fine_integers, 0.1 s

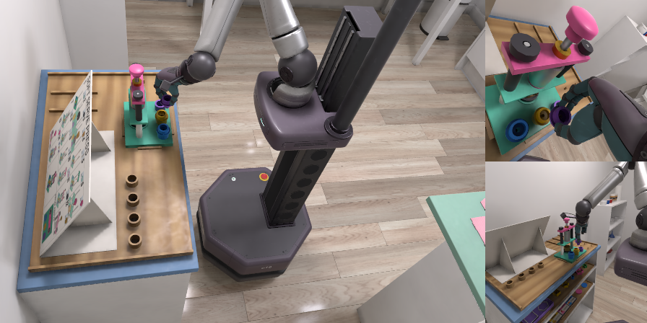R 432 -59 143, 0 0 -100, 58 -82 0, 27, tips 15 24 124, 24 65 125, 7 66 126, -10 43 56, -22 42 51. Base. Camera 546 880 1116, -25 -55 -79, -97 19 17
43172,-5852,14257,29919,9475,3,2675,1487,2405,12442,2409,6534,12519,662,6626,12569,-977,4263,5555,-2189,4160,5098,0,0,0

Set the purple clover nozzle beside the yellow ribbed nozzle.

43880,-10917,12617,29894,9443,-11,1186,1598,4288,11943,2283,5759,12316,620,5635,12180,-1071,4252,5561,-2152,4161,5107,-4,0,0
